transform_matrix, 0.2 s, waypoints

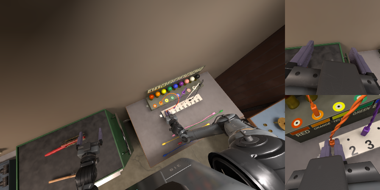R 295 -312 64, 76 -16 -63, -21 -98 -1, 13. L 351 247 365, 91 -12 -40, -21 -96 -18, 94. Base. Head -25 68. Camera 211 -24 1003, 33 -15 -93, -42 -91 0
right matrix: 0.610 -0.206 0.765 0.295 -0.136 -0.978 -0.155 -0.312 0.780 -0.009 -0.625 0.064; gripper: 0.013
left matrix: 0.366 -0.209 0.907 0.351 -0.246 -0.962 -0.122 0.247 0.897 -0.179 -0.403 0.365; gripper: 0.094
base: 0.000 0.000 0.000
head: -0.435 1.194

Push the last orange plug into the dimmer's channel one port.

right matrix: 0.614 -0.208 0.762 0.295 -0.135 -0.978 -0.158 -0.313 0.778 -0.006 -0.628 0.063; gripper: 0.028
head: -0.433 1.194
